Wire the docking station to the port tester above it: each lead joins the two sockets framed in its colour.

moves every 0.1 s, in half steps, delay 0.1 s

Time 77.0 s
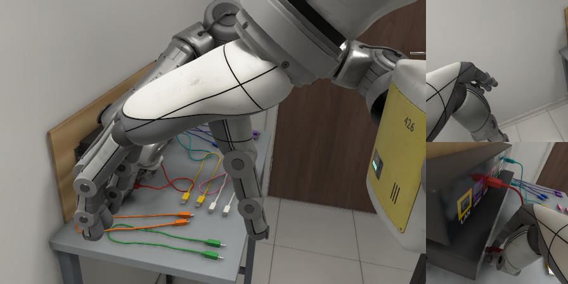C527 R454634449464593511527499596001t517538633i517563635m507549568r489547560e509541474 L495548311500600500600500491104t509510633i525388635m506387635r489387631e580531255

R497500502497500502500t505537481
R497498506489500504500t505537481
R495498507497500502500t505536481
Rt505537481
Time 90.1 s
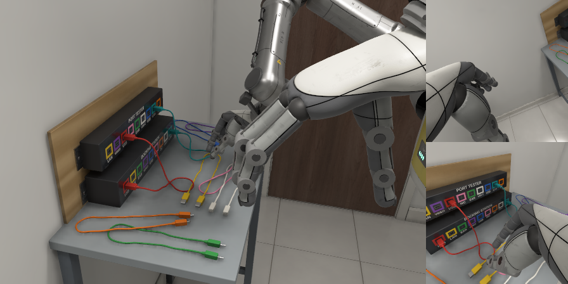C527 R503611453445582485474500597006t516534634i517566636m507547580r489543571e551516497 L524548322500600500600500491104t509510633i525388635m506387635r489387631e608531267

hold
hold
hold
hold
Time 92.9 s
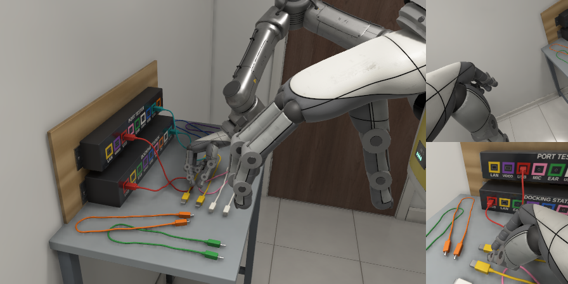C527 R493636456486582445403500525000t517541635i518561635m507547581r489543571e559534529 L524548322500600500600500491104t509510633i525388635m506387635r489387631e609531266

R483520519e499538514
R493512520e503528514
R501504518e509516516
R503500514e506514510
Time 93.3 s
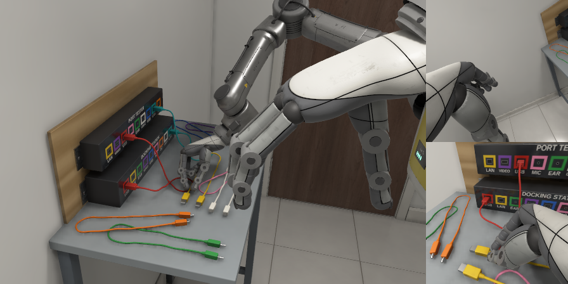C527 R490641459486582444403500525000t517541635i518561635m507547581r489543571e559541532 L524548322500600500600500491104t509510633i525388635m506387635r489387631e609531266

Re504508507
hold
hold
hold
R502498499t499496499i499503500
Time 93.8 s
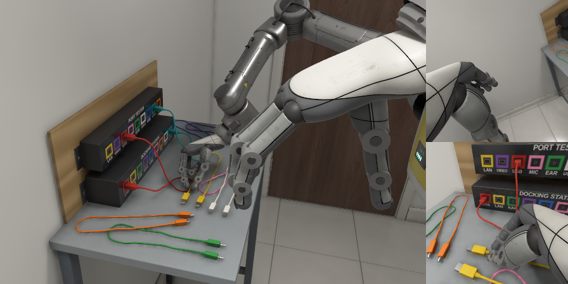C527 R490641460486582444403500525000t517541635i518561635m507547581r489543571e560543534 L524548322500600500600500491104t509510633i525388635m506387635r489387631e609531266

R501498497t499493499i499506500e498508501
R499498494500498500500t499490499i499509500e499510503
R499498494t498491500i499509500e497508499
R498498492501498502500e492508493
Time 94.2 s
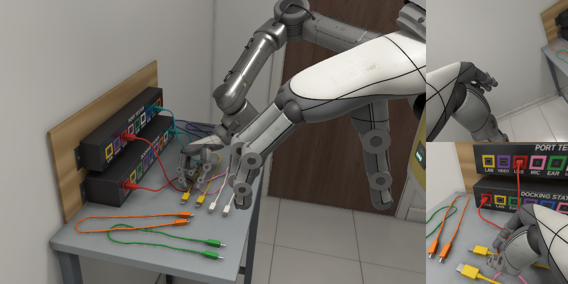C527 R490640459486582444403500524008t516533634i517567635m507547581r489543571e560544535 L524548322500600500600500491104t509510633i525388635m506387635r489387631e609531266

R497498490501498502500e491502492
R497498490500498500500e489502488
R497498490500498500500
R497498490500498500500
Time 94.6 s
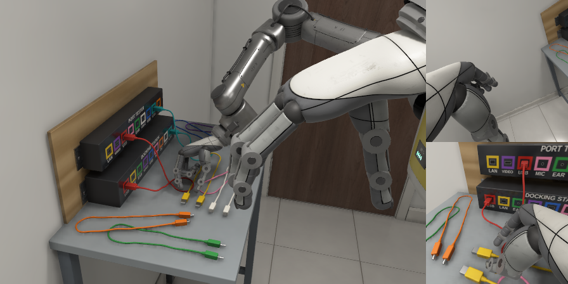C527 R489640457487582444403500523014t515529634i516572635m507547581r489543571e559544533 L524548322500600500600500491104t509510633i525388635m506387635r489387631e609531266

R497502490
R498508492500498500500
R500512493
R500512493
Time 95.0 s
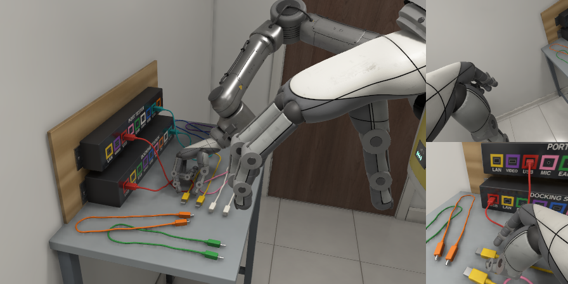C527 R488642455488582444402500522014t515529634i516572635m507547581r489543571e558545532 L524548322500600500600500491104t509510633i525388635m506387635r489387631e609531266

R501508495
R502504499
hold
Rt500502500i500499500
Rt501505500i500496500
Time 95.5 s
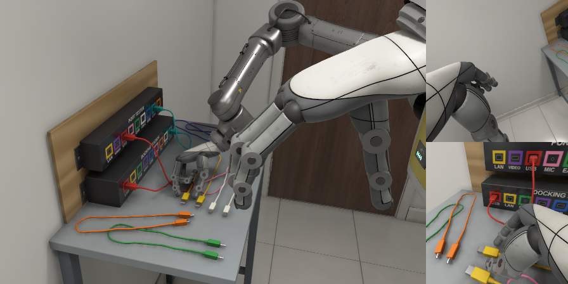C527 R488643454488582444402500522014t515530634i516572635m507547581r489543571e557547531 L524548322500600500600500491104t509510633i525388635m506387635r489387631e609531266

hold
Rt501505500i500496500
Rt501504500i501496500
Ri501496500
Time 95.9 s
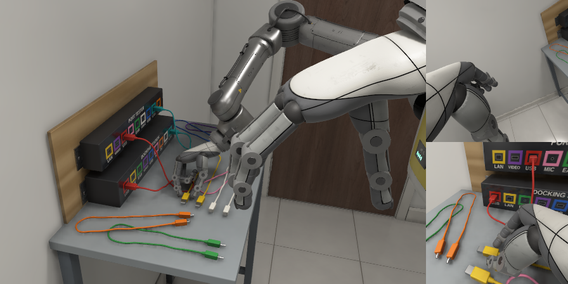C527 R488643454488582444402500522007t516534634i517567635m507547581r489543571e557547531 L524548322500600500600500491104t509510633i525388635m506387635r489387631e609531266

Rt501504500i501496500
Rt500504499i500496499m500500499
Rt501514495i501487495m500500497r500500498
Rt503524490i504477490m500500496r500500497
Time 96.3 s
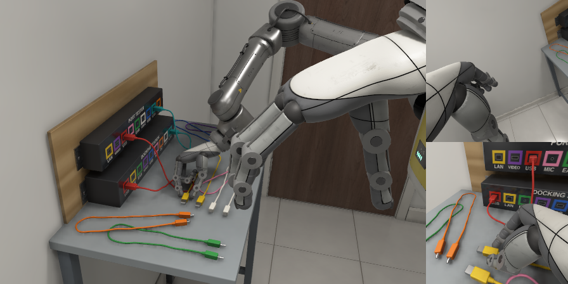C527 R488643454488582444402500522004t516536634i517565635m507547580r489543571e557547531 L524548322500600500600500491104t509510633i525388635m506387635r489387631e609531266

Rt502520493i503482493r500500497
R504494502t500511497i501490497m500500497r500500497
R505490504t500510497m500500497r500500497
R506482506t501511497m500500497r500500497
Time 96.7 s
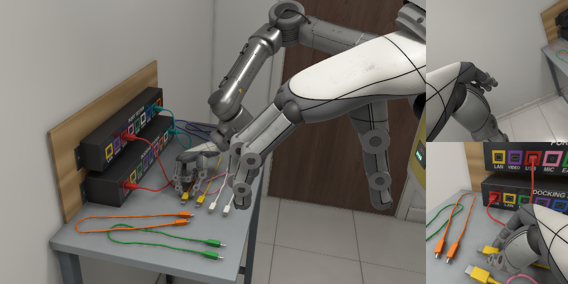C527 R488643454488582444402500522002t516537634i517564635m507547576r489543567e557547531 L524548322500600500600500491104t509510633i525388635m506387635r489387631e609531266

R508478507t501511496i502489496m500500497r500501497
R509478508t501511496m500500497r500501497
R508484509t501511496m500500497r500501497
R506490506t501511497m500500497r500501497
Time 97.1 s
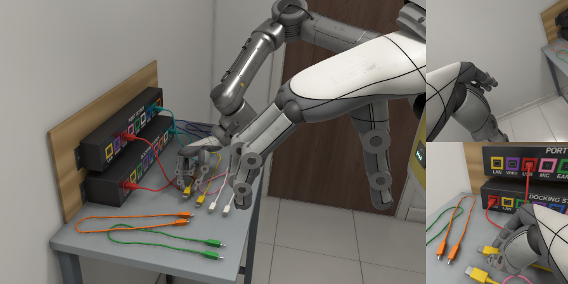C527 R489639455487582444402500522003t516537634i517564635m507547572r489544563e559544532 L524548322500600500600500491104t509510633i525388635m506387635r489387631e609531266

Rt501511497m500500497
Rt501511497m500501497r500501499
Rt501512497r500502499
Rt501512497
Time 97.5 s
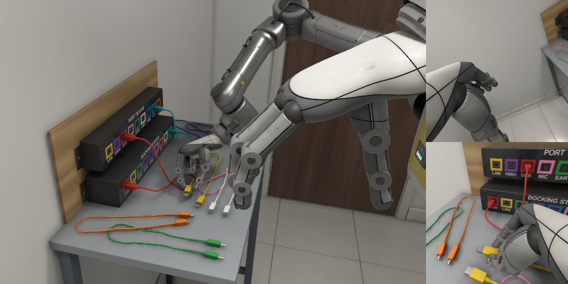C527 R489639456488582444402500522003t516537634i517564635m507548568r489546561e559543533 L524548322500600500600500491104t509510633i525388635m506387635r489387631e609531266

R505494501500504500500t501512497
R512488500500508500500t501511496
R521476497500516500500t501511496
R531466494498522501500t501511496
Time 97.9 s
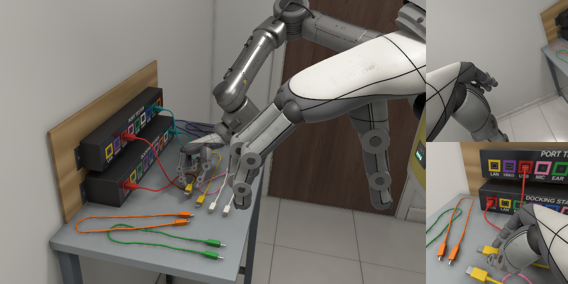C527 R490637456486582445403500526003t516537634i517564635m507548568r489547560e560543533 L524548322500600500600500491104t509510633i525388635m506387635r489387631e609531266

R540456493499530503500t501513496i502488496e507490505
R545450495501536502500t501515495i502485495
R548446491500538500500t502518494i503483494
R547446489500538500500t502521493i504480492
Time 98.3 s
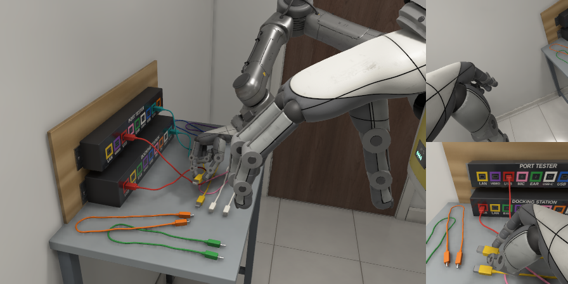C527 R498628455473582449412499547003t516537634i517564635m507548568r489547560e562540535 L524548322500600500600500491104t509510633i525388635m506387635r489387631e609531266

R549448488500538500500t502523491i504478490
R546448488500538500500t502525490i503475489e478470462
R538454490499538498500t502525490e475468452
R525458491501538497500t503525490e471478450
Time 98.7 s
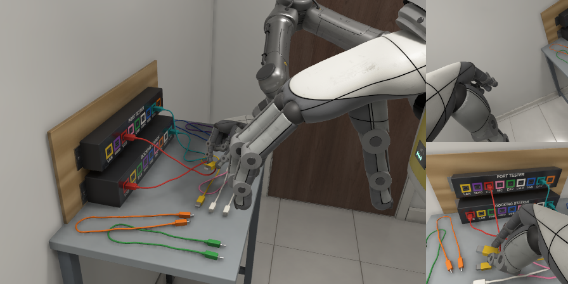C527 R506617453460581458427499568002t516538634i517564635m507548568r489547560e559536530 L524548322500600500600500491104t509510633i525388635m506387635r489387631e609531266

R503470494502538499500t503525490e466490445
R482480497500538500500t503525490
R461490500500538500500t503525490
R444496502500536500500t503525490
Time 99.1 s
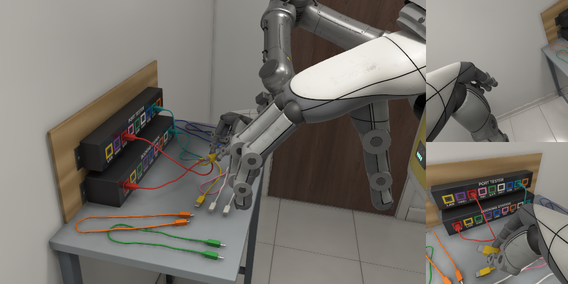C527 R505612452450582470448500585002t516538634i517564635m507548568r489547560e554532520 L524548322500600500600500491104t509510633i525388635m506387635r489387631e609531266

R436502505500536500500t501518493i503482493
R437508506500536500500t501515494i503485494
R438516505500536500500t501512496i502488496
R439524507501536502500t501515495i503486495
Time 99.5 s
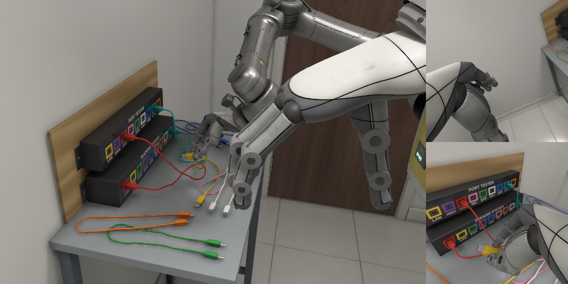C527 R492613453445582484472500596003t516537633i517564635m507548568r489547560e547536511 L524548322500600500600500491104t509510633i525388635m506387635r489387631e609531266

R444532507501538502500t501512497i502488496
R446540506501538502500t501515495i502485494
R450546505500536500500t501518494i502483493
R451548507498536501500t502521492i503480492
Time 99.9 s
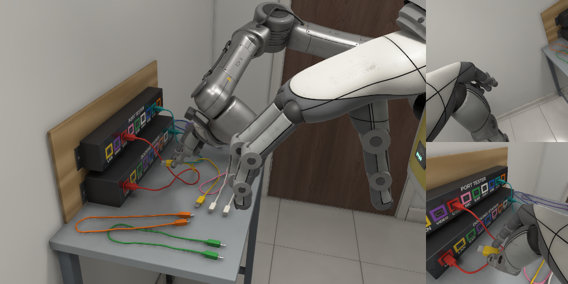C527 R479620455443582500499499600003t516537634i517564635m507548568r489547560e541544500 L524548322500600500600500491104t509510633i525388635m506387635r489387631e609531266

R453546506499534503500t502524491i504478491
R456544507501530502500t502526489i504476489
R460536507501522502500t502526490
R466526508499516503500t503525490i502475489
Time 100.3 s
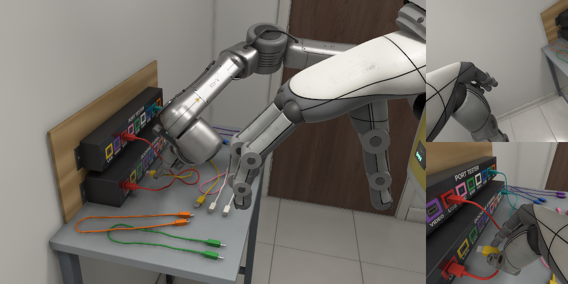C527 R469630456445582513522499598002t517538633i520564635m507548568r489547560e536555489 L524548322500600500600500491104t509510633i525388635m506387635r489387631e609531266

R473516509t503525490
R479510507t503525490
R487506505t502522491i504478491
R493502504500500500500t501514495i502486495
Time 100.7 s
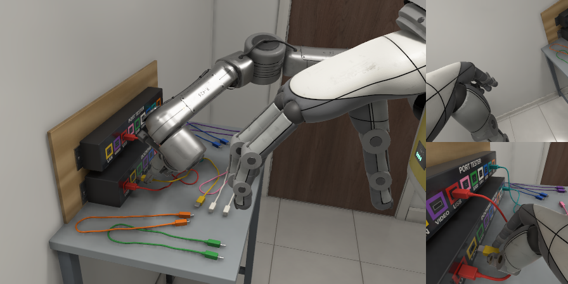C527 R463634458445582516527500596002t516538634i517564635m507548568r489547560e535561484 L524548322500600500600500491104t509510633i525388635m506387635r489387631e609531266

Rt501510497i502490497
R501498502t501510497
Rt501511497
Rt501511497
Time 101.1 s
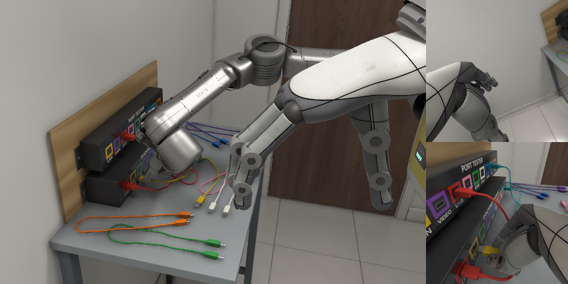C527 R463634458445582516527500596003t516537634i517564635m507548568r489547560e535561483 L524548322500600500600500491104t509510633i525388635m506387635r489387631e609531266

hold
R499496503
R496496505499498498500
R491496505
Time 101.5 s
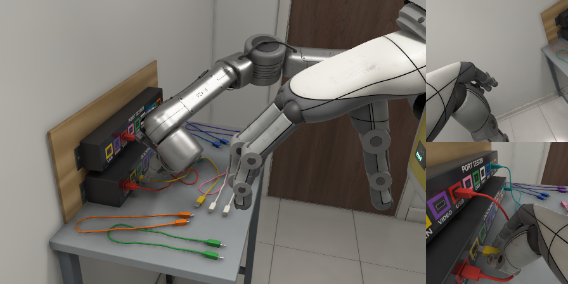C527 R462634458445582516527500596003t516537634i518564635m507548568r489547560e535561483 L524548322500600500600500491104t509510633i525388635m506387635r489387631e609531266

R491496505497500499500
R494498506494500501500
R497498506492500502500
R498498504500500500500
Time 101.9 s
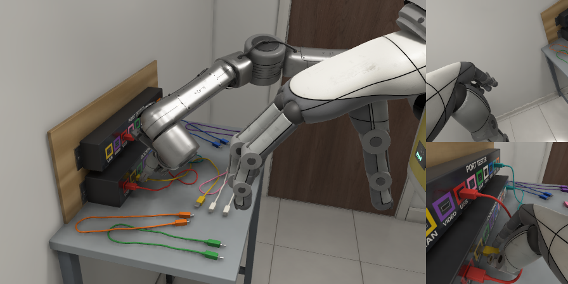C527 R460634459445583513526502596003t516537634i518564635m507548568r489547560e535561483 L524548322500600500600500491104t509510633i525388635m506387635r489387631e609531266

R497498499512500498500
R498498497512500498500
hold
Rt502513496i502486495
